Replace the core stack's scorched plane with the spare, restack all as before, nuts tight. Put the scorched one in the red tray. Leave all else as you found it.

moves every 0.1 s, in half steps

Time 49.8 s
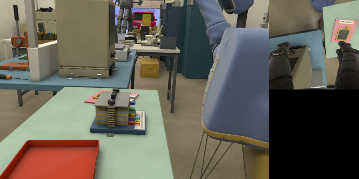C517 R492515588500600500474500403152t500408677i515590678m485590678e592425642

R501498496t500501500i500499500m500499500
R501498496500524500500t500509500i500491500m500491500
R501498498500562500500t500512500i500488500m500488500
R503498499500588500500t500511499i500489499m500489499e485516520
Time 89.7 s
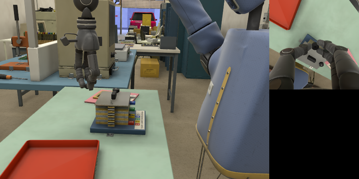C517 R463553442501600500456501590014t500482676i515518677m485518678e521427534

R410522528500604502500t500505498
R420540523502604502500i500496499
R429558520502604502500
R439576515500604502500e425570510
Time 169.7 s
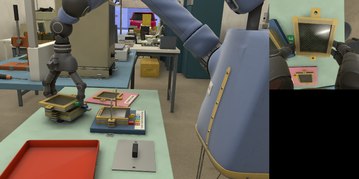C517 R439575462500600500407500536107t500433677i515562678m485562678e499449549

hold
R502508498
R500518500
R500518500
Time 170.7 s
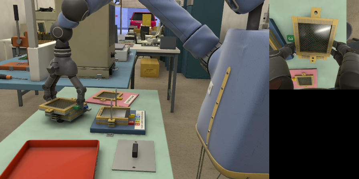C517 R439579463500600500407500536109t500432676i515563678m485563678e497451549

Rt500498500i500502500m500502500
Rt500497500i500503500m500503500
Rt500496500i500504500m500504500
Rt500492500i500510500m500510500
Rt500494500
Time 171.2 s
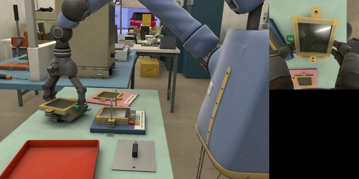C517 R439579463500600500407500536120t500426677i515569678m485569678e497451549

Rt500497500i500505500
hold
Rt500501500
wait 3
R504484498
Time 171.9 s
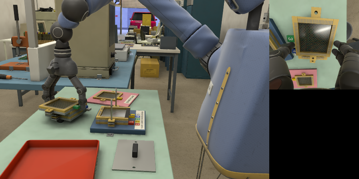C517 R439579463500600500407500536128t500424676i515574678m485574678e497451549

R504468498
R502442498500496500500
R504424498500494500500
R506408497500492500500
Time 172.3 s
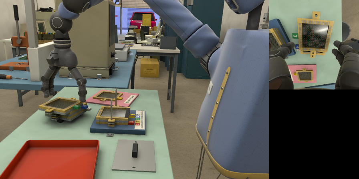C517 R439569463500600499406500534128t500424676i515574678m485574678e502446549

R514406497500490500500e546454494
R539430489500488500500
R571460482500488500500
R598486476502488500500
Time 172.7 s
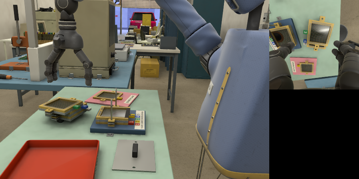C517 R447555461500600499404500527128t500424677i515574678m485575678e511438550

R614494472502488500500
R624498469500488498500
R622500472500488498500e524488520
R614504474500488498500e521488512
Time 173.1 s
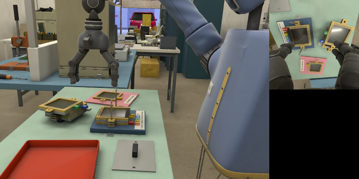C517 R471554456499600500402499518128t500424677i515574678m485575678e517435554

R600512475500488498500
R569540482500488498500
R535568489500488498500
R511588493500490498500e449538490
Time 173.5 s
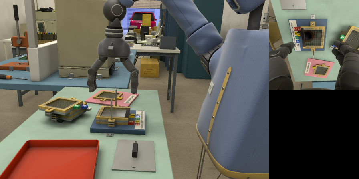C517 R486562452499600500400499510128t500424677i515574678m485575678e515436553

R504588496500490498500e451538488
R504572498e457534492
R504554498498496500500e466528497
R502536500
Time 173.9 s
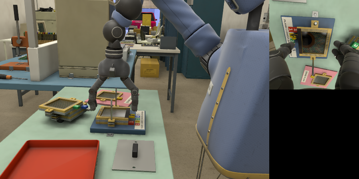C517 R486578452500600500400500505128t500424677i515574678m485575678e507442550

R502524500
R502512498
R502504498
R502500498
